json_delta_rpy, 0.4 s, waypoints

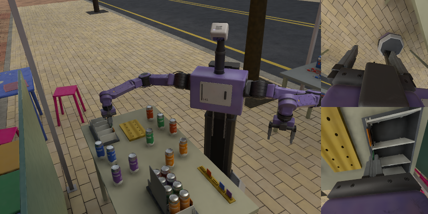R 338 -679 90, 0 0 -100, 76 -64 0, 3. L 351 389 230, 0 0 -100, 0 -100 0, 94. Base. Camera 1557 291 1057, -79 -37 -49, -40 92 -6

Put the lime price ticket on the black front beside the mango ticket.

{"right": {"position": {"x": 0.1, "y": -0.2, "z": -8.0}, "rotation": {"roll": -0.5, "pitch": 0.0, "yaw": -0.5}, "grip": 0.00}, "left": {"position": {"x": 0.0, "y": 0.1, "z": 0.0}}}
